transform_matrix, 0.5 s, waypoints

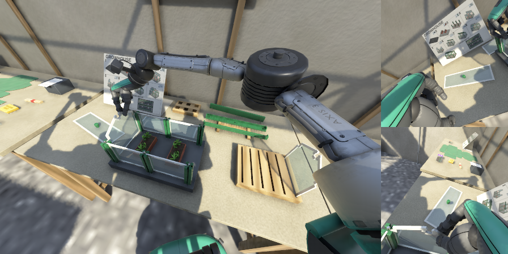R 582 126 191, -26 23 -94, 63 78 2, 2, tips 14 35 125, 23 50 126, 6 54 125, -10 43 56, -22 42 51. L 520 441 318, 0 0 -100, -94 34 0, 19, tips 15 -23 124, 15 -70 125, 7 -44 74, -10 -40 66, -21 -39 59. Base. Head -14 37. Camera 141 -21 495, 69 -20 -69, -25 -97 3
right matrix: -0.734 0.629 -0.256 0.582 0.587 0.777 0.227 0.126 0.342 0.017 -0.940 0.191; gripper: 0.002; thumb: 0.014 0.035 0.125; index: 0.023 0.050 0.126; middle: 0.006 0.054 0.125; ring: -0.010 0.043 0.056; little: -0.022 0.042 0.051
left matrix: -0.345 -0.939 0.003 0.520 -0.939 0.345 -0.001 0.441 0.000 -0.003 -1.000 0.318; gripper: 0.019; thumb: 0.015 -0.023 0.124; index: 0.015 -0.070 0.125; middle: 0.007 -0.044 0.074; ring: -0.010 -0.040 0.066; little: -0.021 -0.039 0.059
base: 0.000 0.000 0.000
head: -0.251 0.641

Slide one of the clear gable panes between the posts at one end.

right matrix: -0.734 0.629 -0.256 0.582 0.587 0.777 0.227 0.126 0.342 0.016 -0.939 0.191; gripper: 0.016; thumb: 0.015 0.031 0.124; index: 0.023 0.062 0.126; middle: 0.006 0.061 0.124; ring: -0.010 0.041 0.062; little: -0.021 0.040 0.056
left matrix: -0.345 -0.939 0.003 0.520 -0.939 0.345 -0.001 0.440 0.000 -0.003 -1.000 0.318; little: -0.020 -0.039 0.059
